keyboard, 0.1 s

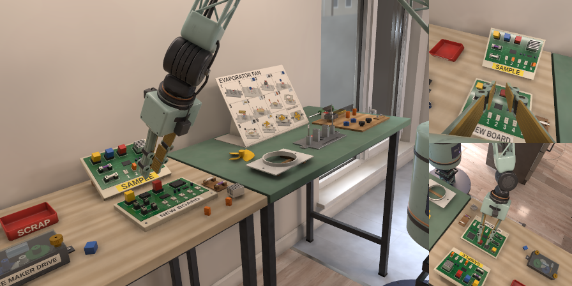R -207 346 885, -42 84 33, 65 3 76, 31. Base. Camera 446, -3 31 95, 100 8 0

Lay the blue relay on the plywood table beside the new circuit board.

> a4 r2 s8 q4 j1
